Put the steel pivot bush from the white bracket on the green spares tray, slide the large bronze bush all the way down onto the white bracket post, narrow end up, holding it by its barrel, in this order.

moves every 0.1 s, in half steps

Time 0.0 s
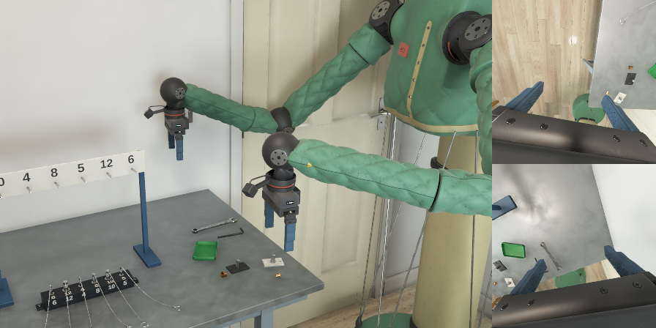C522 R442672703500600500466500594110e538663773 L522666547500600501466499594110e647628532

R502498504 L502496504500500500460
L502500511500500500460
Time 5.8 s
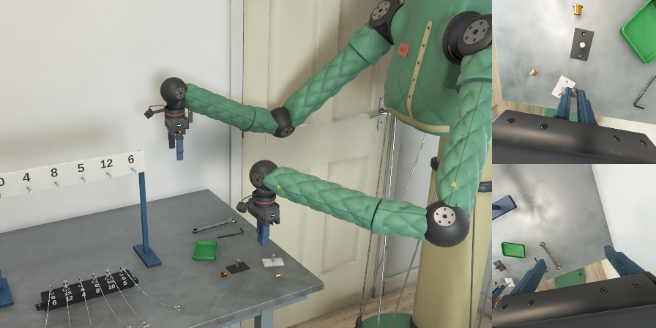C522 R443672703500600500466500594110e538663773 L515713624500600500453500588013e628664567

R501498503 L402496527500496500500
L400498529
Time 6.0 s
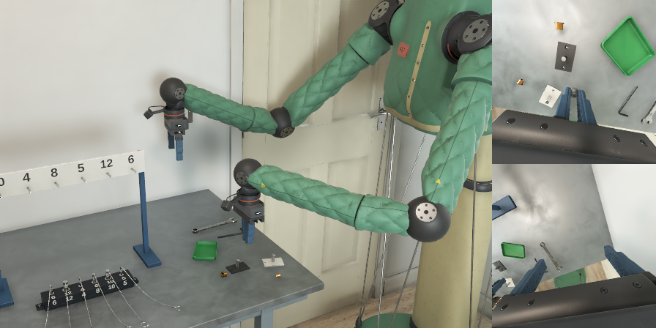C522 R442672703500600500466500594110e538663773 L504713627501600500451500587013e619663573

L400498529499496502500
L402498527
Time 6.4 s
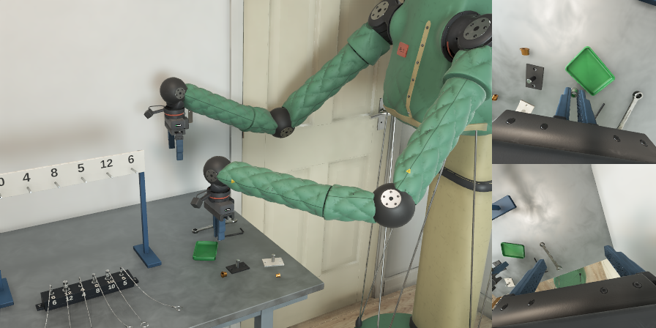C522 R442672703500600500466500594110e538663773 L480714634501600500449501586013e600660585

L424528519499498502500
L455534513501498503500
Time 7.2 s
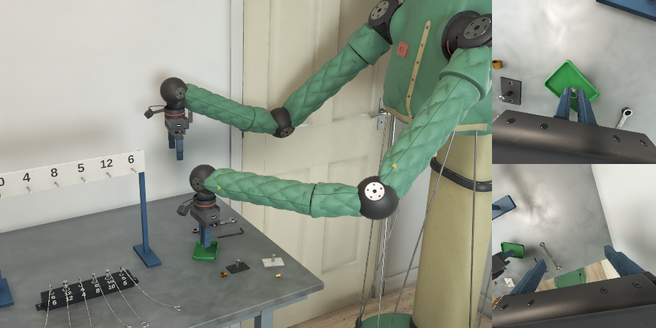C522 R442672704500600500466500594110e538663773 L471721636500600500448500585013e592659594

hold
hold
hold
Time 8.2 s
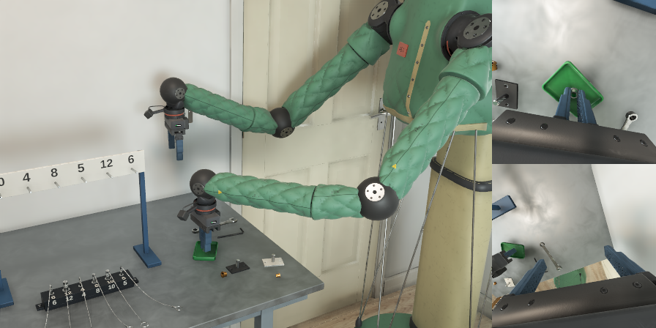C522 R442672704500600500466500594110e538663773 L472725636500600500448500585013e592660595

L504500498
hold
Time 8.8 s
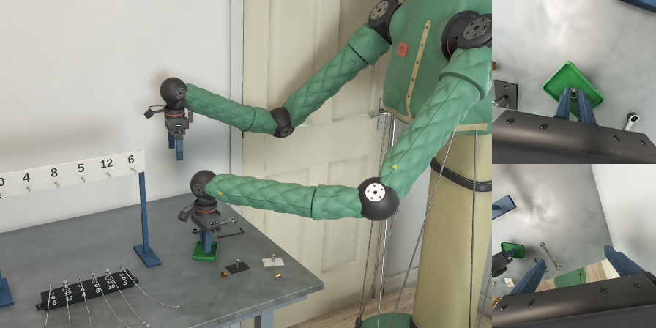C522 R442672704500600500466500594110e538663773 L472726635500600500448500585013e592660595

hold
hold
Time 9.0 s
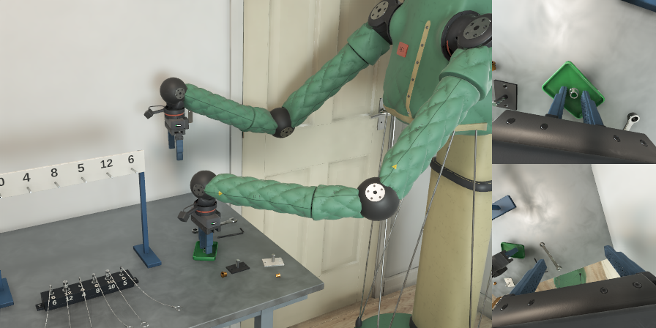C522 R442672704500600500466500594110e538663773 L472726635500600500448500585028e592660595

L503494499
L504482498
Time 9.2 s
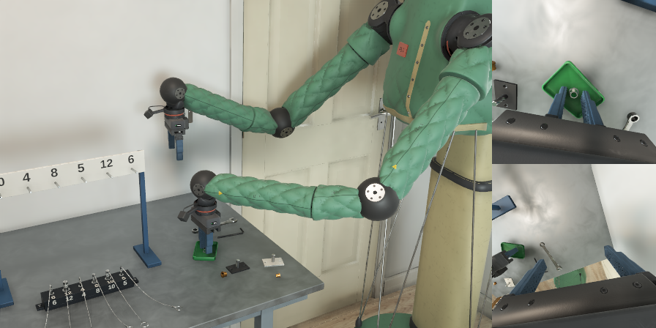C522 R442672704500600500466500594110e538663773 L472725636500600500448500585028e592660595

L505468493499500502500
L511454481498498506500
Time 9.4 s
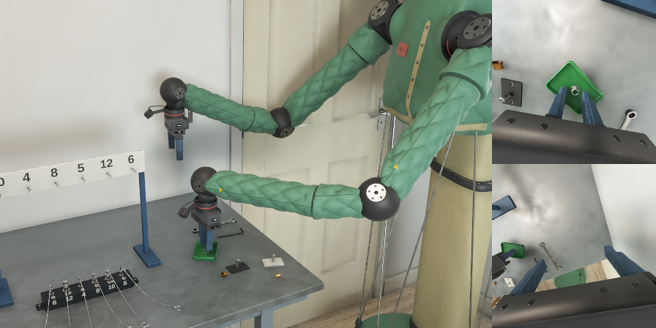C522 R442672704500600500466500594110e538663773 L472722635499600499448500585028e593660594

L522450464496496509500
L536468440493496510500e532494449
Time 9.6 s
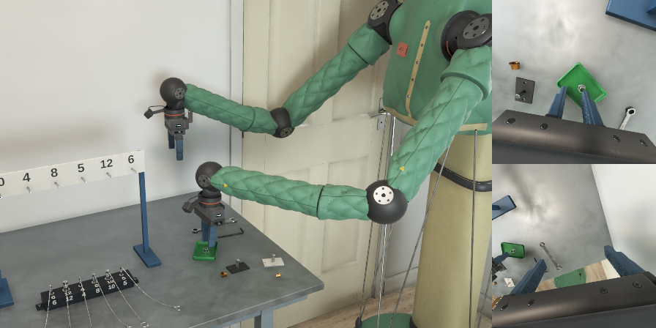C522 R442672704500600500466500594110e538663773 L475717630495600497446500584028e596659589

L546488422493496510500
L549500415493494510500
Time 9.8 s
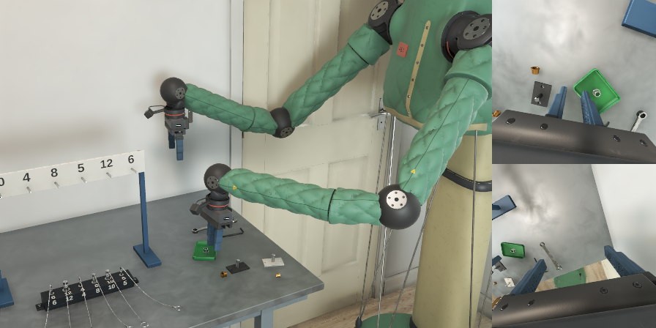C522 R442672704500600500466500594110e538663773 L479716623493600495445500584028e602659582

L547502416495494511500
L545506419493496510500
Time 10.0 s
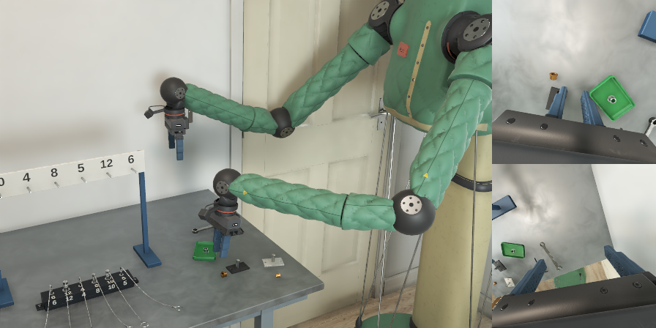C522 R442672703500600500466500594110e538663773 L485717612488599492443500582028e610660576

L541514429493496510500
L526520455494496508500
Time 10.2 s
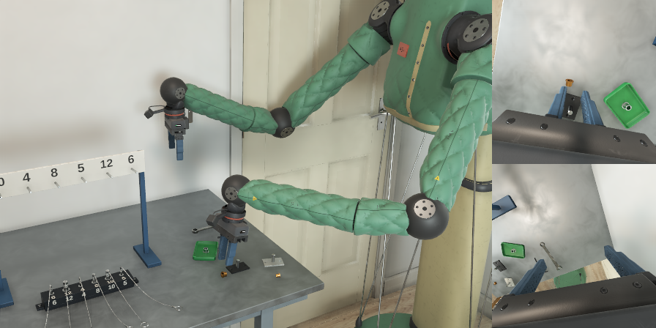C522 R443672703500600500466500594110e538663773 L489719604485598489442500581028e617660571

L512524482497498505500e507502497
L503514495
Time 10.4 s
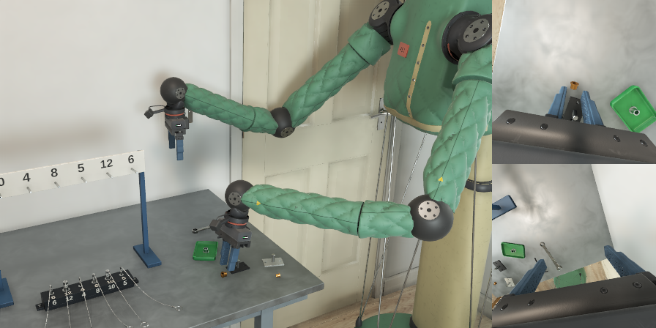C522 R443672703500600500466500594110e538663773 L489721603483598488441500581028e619661570

R501498503
L502496501
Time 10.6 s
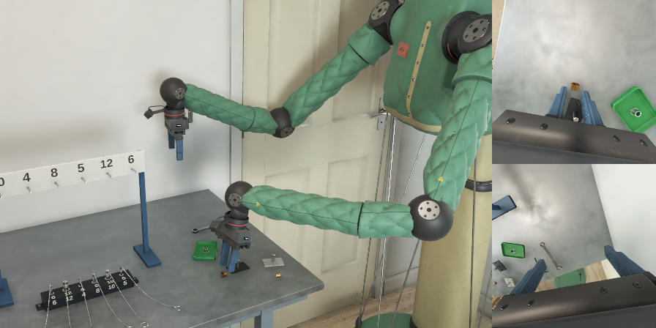C522 R442672703500600500466500594110e538663773 L489722603483598488441500581028e619661569

hold
R503496499
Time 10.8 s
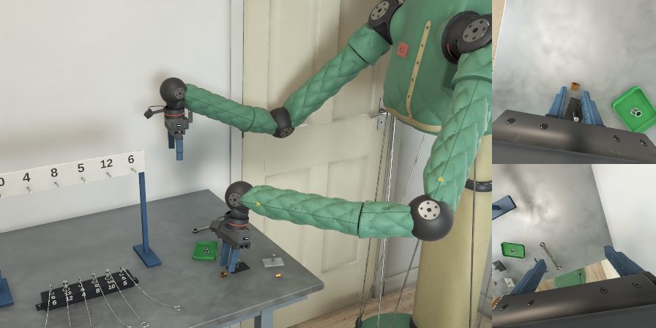C522 R442672703500600500466500594110e538663773 L489722603483598488441500581028e619661569

R503496499
hold
L502496504
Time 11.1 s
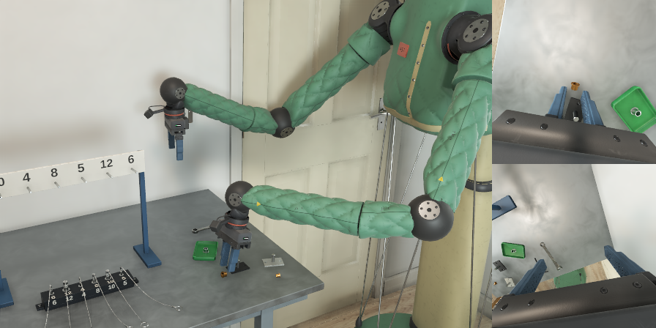C522 R442672703500600500466500594110e538663773 L489722603483598488441500581028e619661569

L501496506
hold
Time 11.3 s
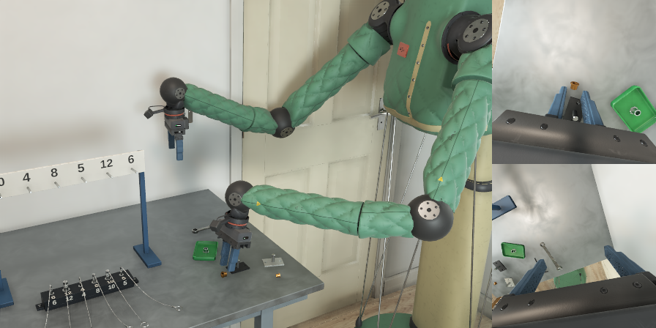C522 R442672703500600500466500594110e538663773 L489722604483598488441500581028e619661569

hold
hold
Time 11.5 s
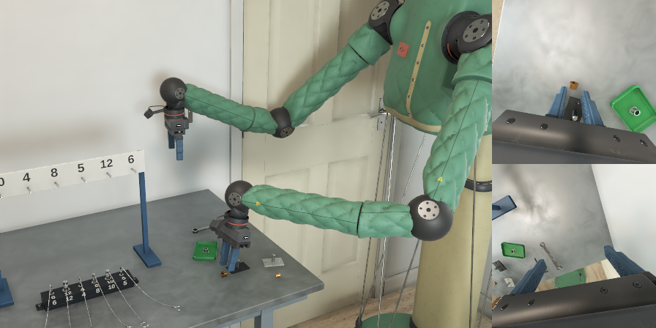C522 R442672703500600500466500594110e538663773 L489722604483598488441500581028e619661569

L501500498
L501502498
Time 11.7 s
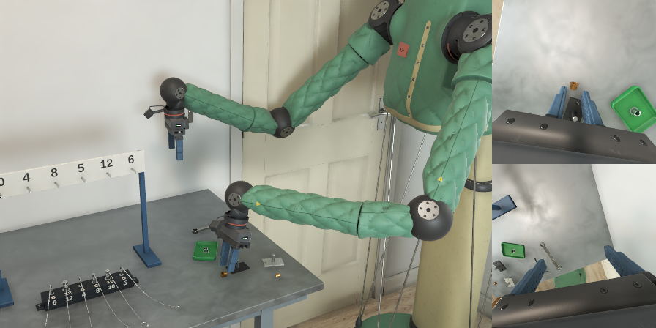C522 R442672703500600500466500594110e538663773 L489722604483598488441500581028e619661570

L501508498
L501512498500498500500
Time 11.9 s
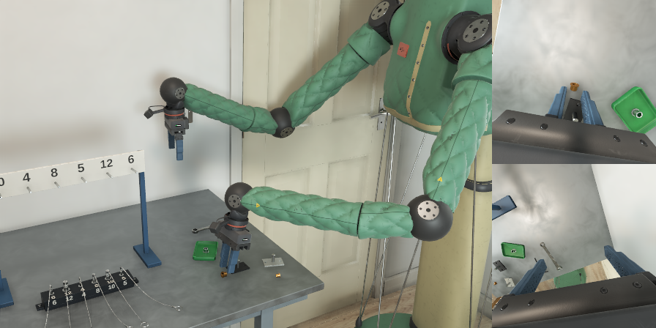C522 R442672703500600500466500594110e538663773 L489724603483598488441500581028e619661570

L501514498
L501514498
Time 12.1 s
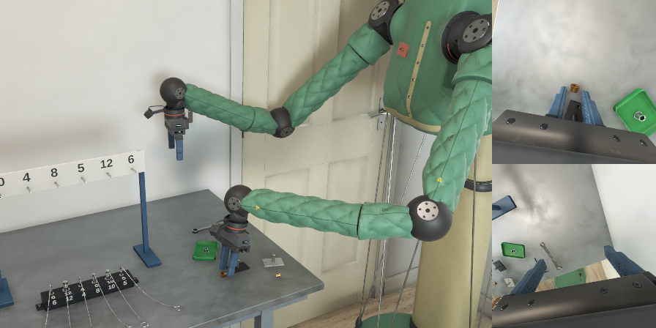C522 R442672703500600500466500594110e538663773 L489725603484598488441500580028e619661570

L502512501
L502506501
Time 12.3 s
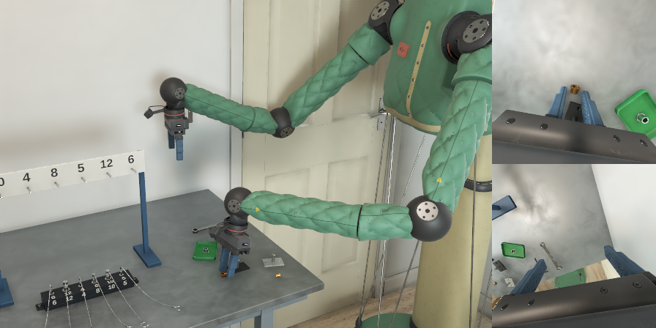C522 R442672703500600500466500594110e538663773 L489727603483598488441500580028e619662571

hold
L503498499
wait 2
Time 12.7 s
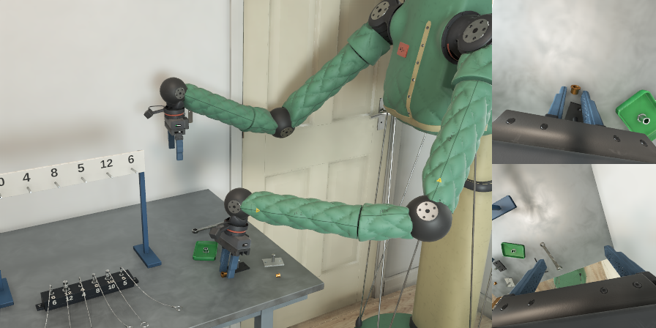C522 R442672703500600500466500594110e538663773 L489727603483598488441500580028e619662571

L502496501500500500482
hold
hold
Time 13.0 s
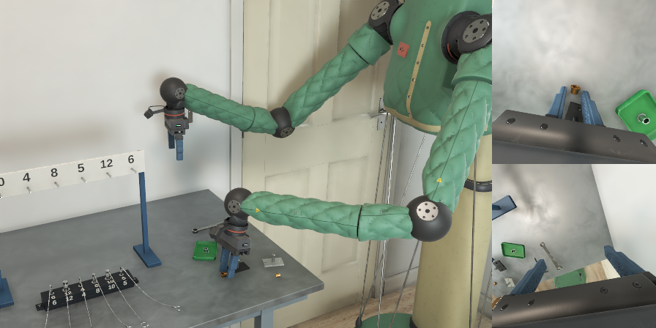C522 R442672703500600500466500594110e538663773 L489727603484598488441500580028e619662571

hold
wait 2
L502498501500500500496
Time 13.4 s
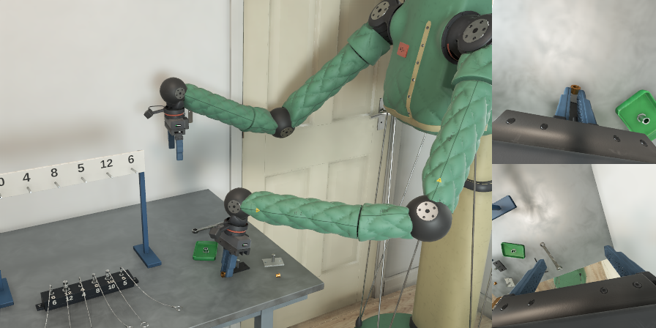C522 R442672703500600500466500594110e538663773 L489727603484598488441500580013e619662571

L502496501502498497500
L502494501506496492500
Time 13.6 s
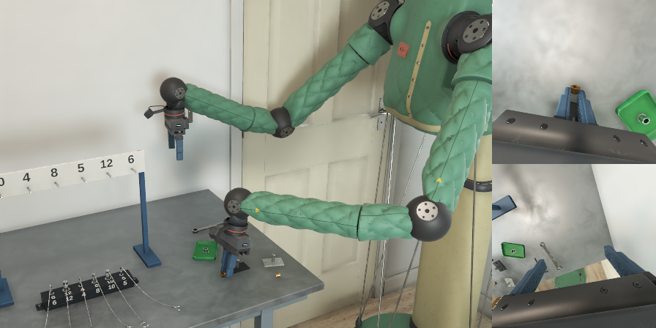C522 R442672703500600500466500594110e538663773 L489727603485598489440500580013e618662571

L500492500513494485500
L499490502516490480500
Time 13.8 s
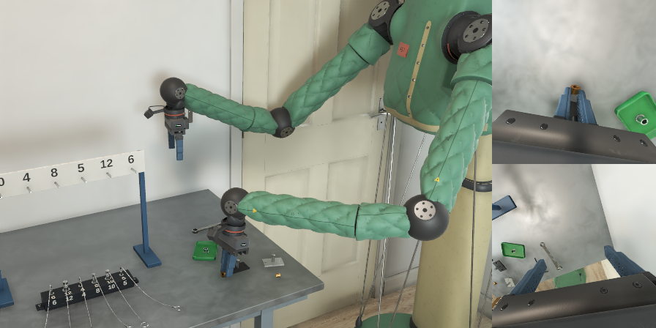C522 R442672703500600500466500594110e538663773 L489727603490599493438500579013e617662572

L499490502519488476500
L500490500520488475500
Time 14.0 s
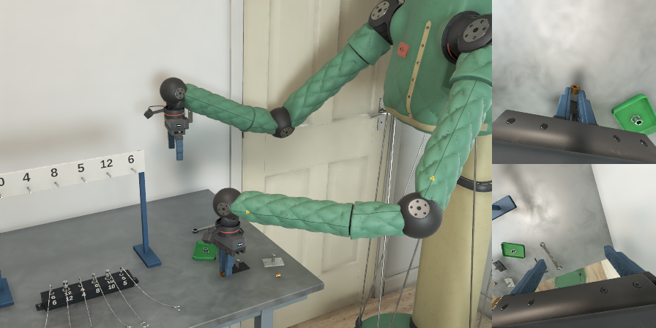C522 R442672703500600500466500594110e538663773 L489726603499600499435500576013e613661574

L500488500521488476500
L498488499523488477500
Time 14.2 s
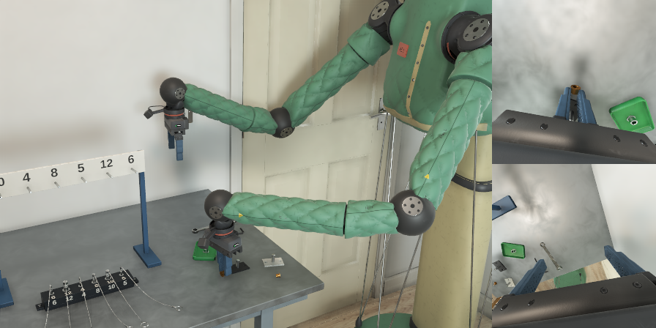C522 R442672703500600500466500594110e538663773 L488725603508599508431500573013e609660577

L500490500523488477500
L500490500523488477500
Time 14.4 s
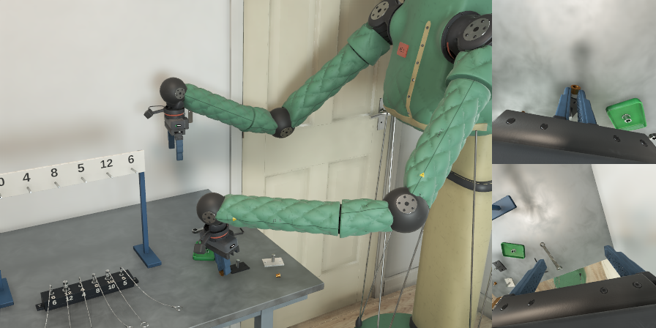C522 R442672703500600500466500594110e538663773 L488724603516597517428500570013e605659579

L498492499525488478500
L498496499525488478500
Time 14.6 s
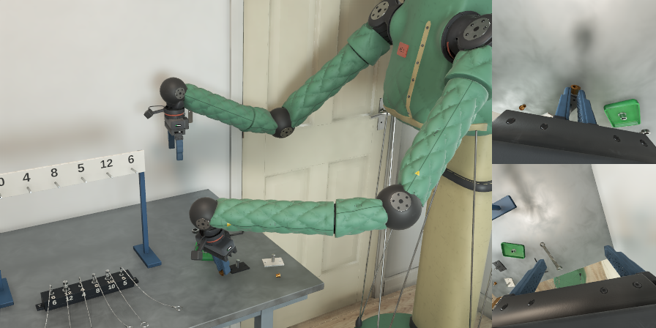C522 R442672703500600500466500594110e538663773 L488724603523594527425500567013e602659581

L499498497525488478500
L500498500525488481500
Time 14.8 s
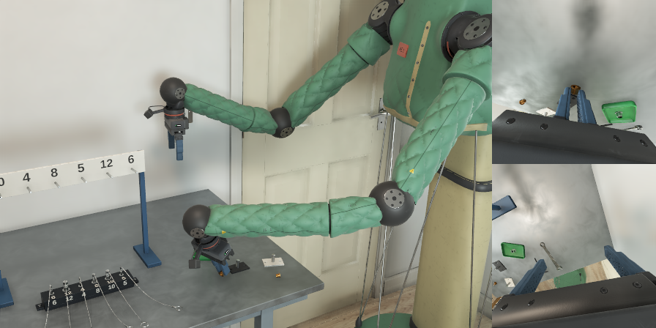C522 R442672703500600500466500594110e538663773 L487724603530588537422500563013e598657584

L499496497525488481500
L499498497525488481500
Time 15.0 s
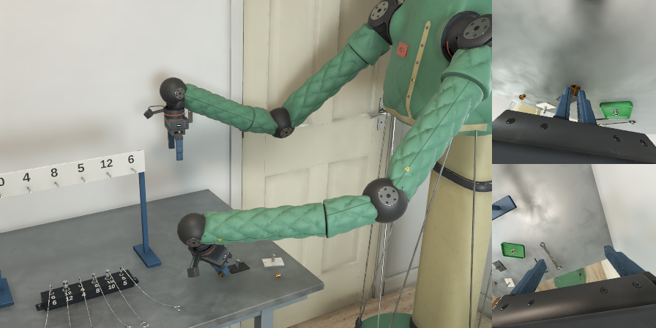C522 R442672703500600500466500594110e538663773 L487724602534582546420500559013e594656587

L499498497524488482500
L501498498523488484500
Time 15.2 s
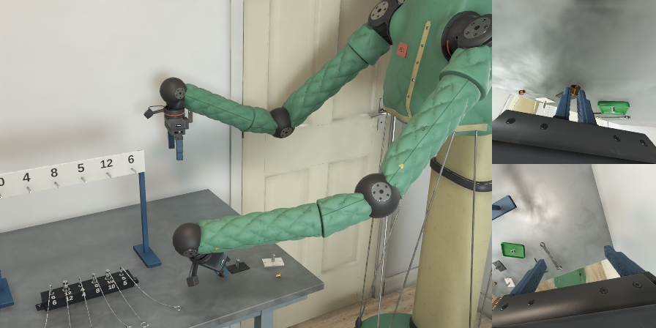C522 R442672703500600500466500594110e538663773 L487724602537576553418500557013e590654589

L503498499518492488500
L503498502513494492500
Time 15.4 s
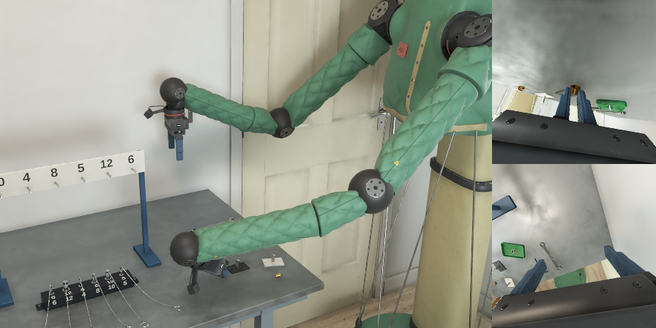C522 R442672703500600500466500594110e538663773 L486724602539569561415500553013e586652592

hold
L506496502
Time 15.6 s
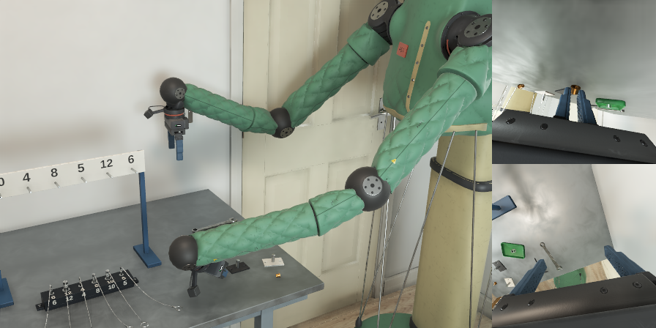C522 R442672703500600500466500594110e538663773 L486724602539566564414500552013e585651592

hold
hold
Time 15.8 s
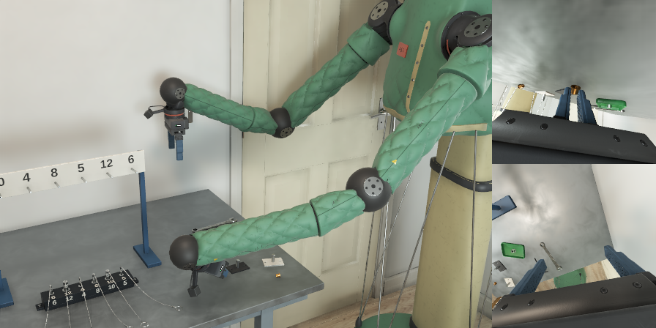C522 R442672703500600500466500594110e538663773 L487724602539566564414501552013e586652592

L503496502502500501500
hold
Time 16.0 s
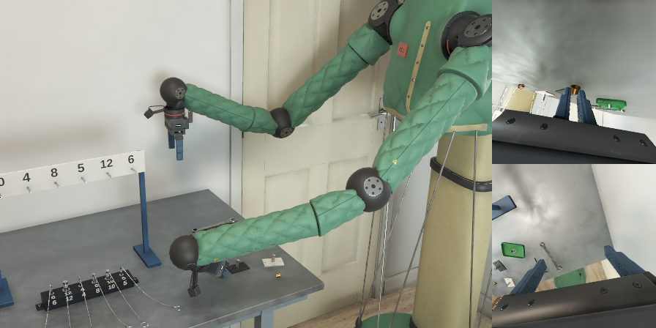C522 R442672703500600500466500594110e538663773 L487724602539566564414500552013e585652592

L503496502500500500517
hold
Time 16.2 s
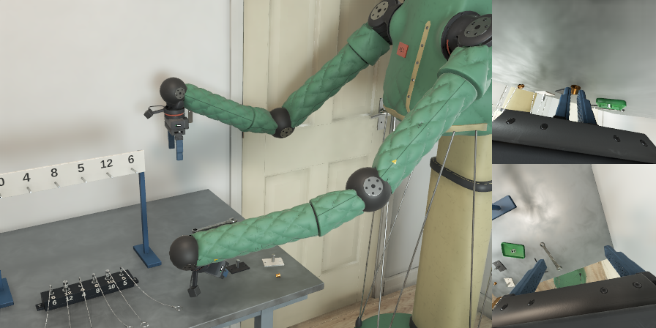C522 R442672703500600500466500594110e538663773 L487724602539566565414500552013e585652592

hold
hold
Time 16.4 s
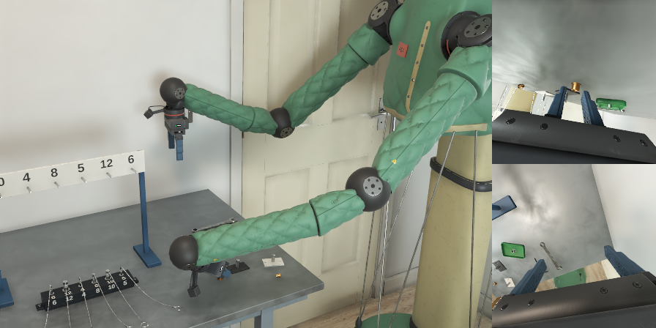C522 R442672703500600500466500594110e538663773 L486724602539566564415500552030e585652592

L504496501
hold
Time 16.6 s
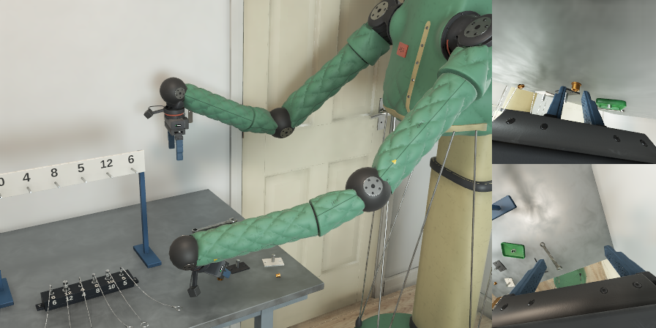C522 R442672703500600500466500594110e538663773 L487724602539566564415500552030e585652592

L504496501499500502500
L502498501495500504500
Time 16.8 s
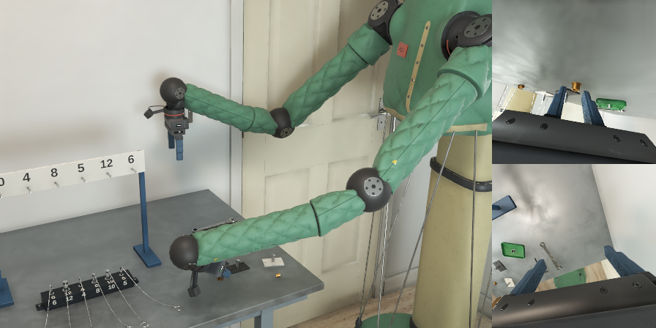C522 R442672703500600500466500594110e538663773 L487724602539567564415500552030e586652592

L502498501487500508500
L503498499479500513500e509500487
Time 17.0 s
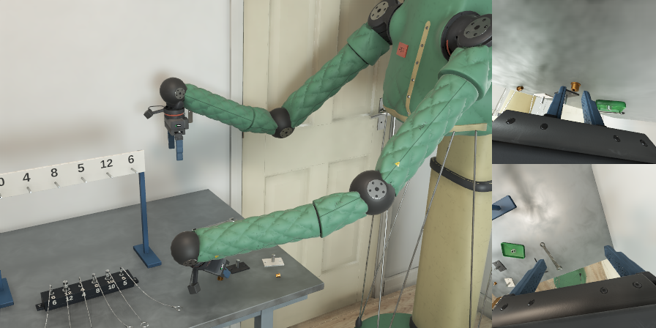C522 R442672703500600500466500594110e538663773 L486725602537570561415500552030e588653591

L502500497474500516500
L501500496470500519500
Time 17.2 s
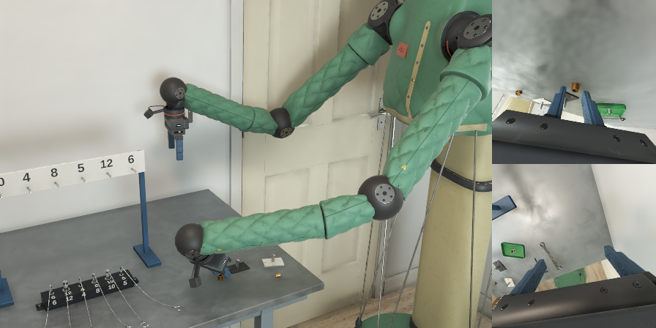C522 R442672703500600500466500594110e538663773 L486725601533578554415500552030e593655587

L499498497470498519500
L499500497470498519500
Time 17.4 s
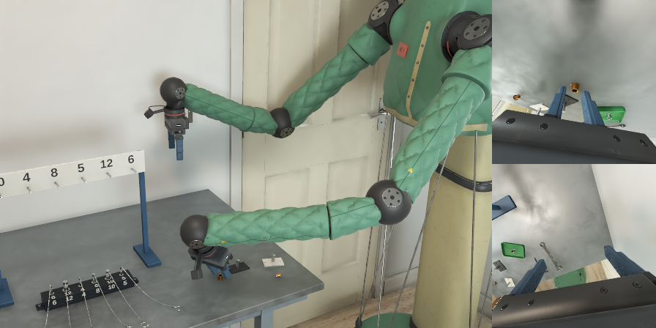C522 R442672703500600500466500594110e538663773 L486725601526587542414500551030e597657584

L501502498470500519500
L499498497470500519500
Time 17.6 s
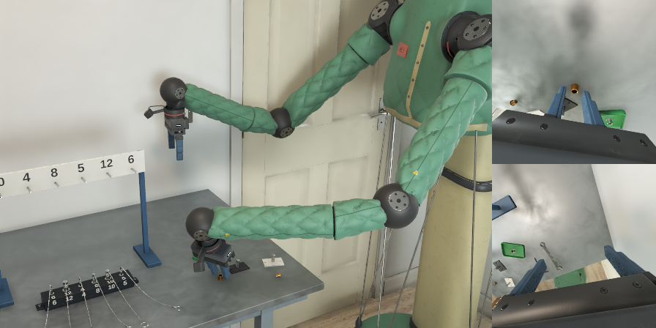C522 R442672703500600500466500594110e538663773 L486726600520593532414500552030e601658582

L499500497472500520500
L499500497472500520500
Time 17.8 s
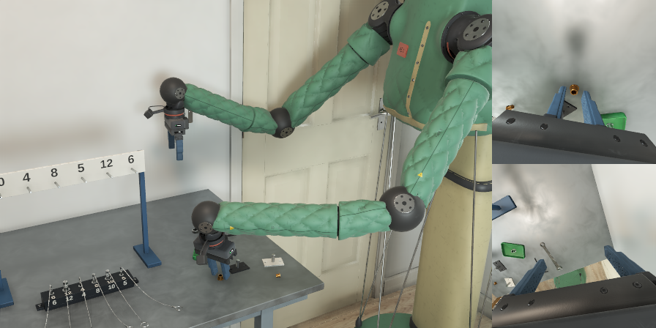C522 R442672703500600500466500594110e538663773 L485726600513597522414500552030e604660580

L501500496472500517500
L499500497472500517500
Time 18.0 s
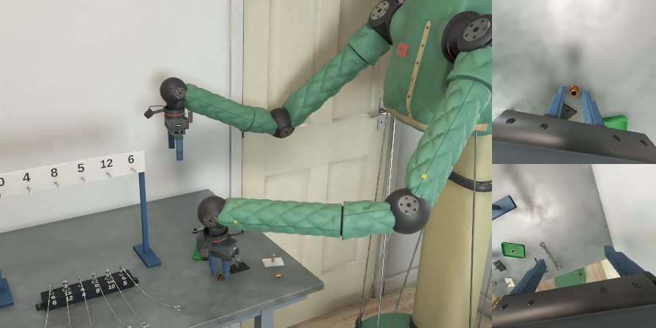C522 R442672703500600500466500594110e538663773 L485726599506599511414500551030e607660578

L499500497477500513500
L501498498484500509500
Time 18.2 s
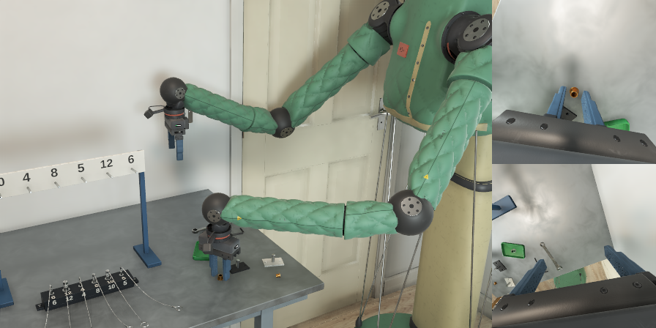C522 R442672703500600500466500594110e538663773 L485726599502600503414500552030e609661577

L500498500491500506500
hold
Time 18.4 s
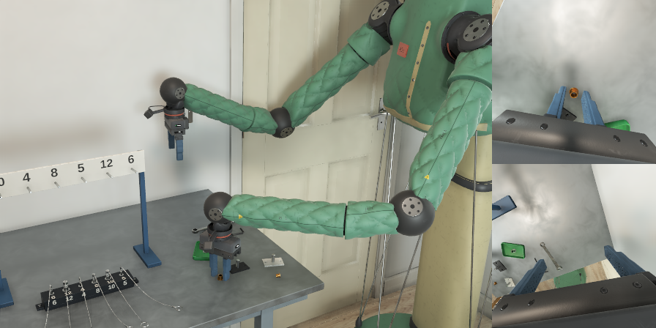C522 R442672703500600500466500594110e538663773 L485727599500600500414500551030e610661577

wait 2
L502496501500500500470
hold
